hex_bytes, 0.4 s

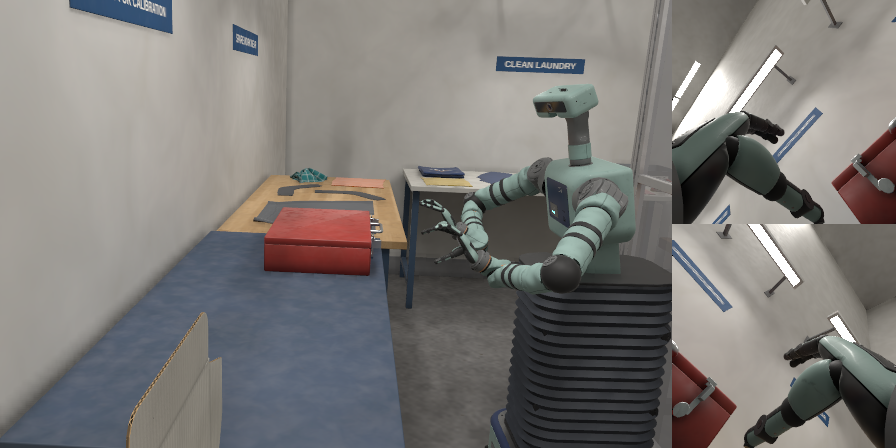R 310 435 1997, -99 11 11, -11 -99 1, 81, tips 12 -10 103, 18 89 104, 4 89 106. L 302 438 1660, -99 10 -3, 10 99 0, 81, tips 12 10 103, 18 -89 104, 3 -89 105. Base. Camera 528, 1 23 97, 100 -4 0

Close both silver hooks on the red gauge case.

done
